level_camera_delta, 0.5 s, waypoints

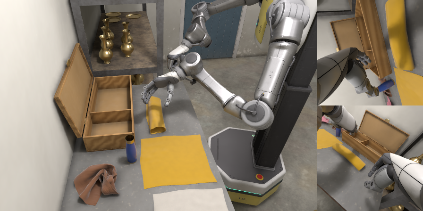R 89 609 1073, -2 98 -19, -94 -9 -33, 7, tips 16 34 134, 16 68 135, 7 47 80, -11 44 71. L -13 588 779, -34 53 -78, 87 -13 -47, 87, tips 10 1 133, 25 -102 135, 7 -103 135, -11 -104 131. Base. Camera 742, 0 61 79, 100 0 0

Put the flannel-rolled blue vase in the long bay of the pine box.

R500500500500500500499t499500500i500500500m500500500r500500500 L503531532558471503499t500500500i500500500m500500499r500500500
